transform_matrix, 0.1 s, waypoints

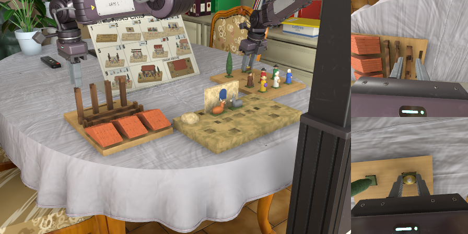R 528 -370 808, 26 0 -97, -2 -100 0, 30. L 524 366 907, 0 0 -100, 100 -1 0, 28. Base. Camera -487 718 1252, 74 -52 -42, -58 -81 -2
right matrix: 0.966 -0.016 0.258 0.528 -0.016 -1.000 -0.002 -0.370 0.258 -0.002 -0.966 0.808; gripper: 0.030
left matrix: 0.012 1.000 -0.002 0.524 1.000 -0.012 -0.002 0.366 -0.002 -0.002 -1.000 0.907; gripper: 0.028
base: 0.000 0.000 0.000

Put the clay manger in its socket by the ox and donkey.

right matrix: 0.967 -0.008 0.255 0.520 -0.008 -1.000 -0.002 -0.364 0.255 0.000 -0.967 0.868; gripper: 0.000
left matrix: 0.017 1.000 -0.003 0.524 1.000 -0.017 -0.002 0.367 -0.002 -0.003 -1.000 0.907
